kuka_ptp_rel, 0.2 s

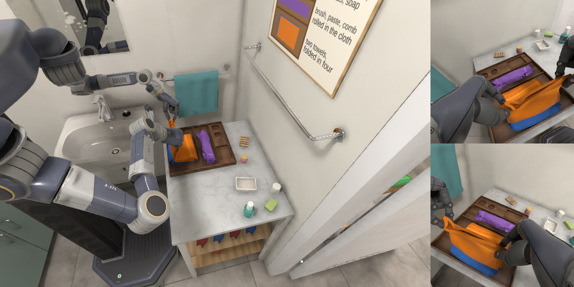R joints 9 49 -91 99 18 -73 97, 384 135 166, -12 38 -92, 99 7 -10, 0, tips 16 38 126, 16 55 126, 7 45 63, -10 43 56, -22 42 51. L joints 104 51 -100 107 70 -60 6, 390 291 164, -12 -39 -91, -99 7 11, 0, tips 15 -35 125, 18 -53 126, 7 -45 63, -10 -43 56, -22 -42 51. Torso joints 700. Base. Camera 429 -530 850, 15 66 -74, 97 -23 -1

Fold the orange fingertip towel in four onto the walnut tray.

R: PTP_REL {A1 -0.03, A2 -0.27, A3 -0.34, A4 -1.34, A5 0.52, A6 0.98, A7 -0.25}
L: PTP_REL {A1 -0.53, A2 -0.39, A3 -0.41, A4 -1.18, A5 -0.31, A6 0.14, A7 -0.18}
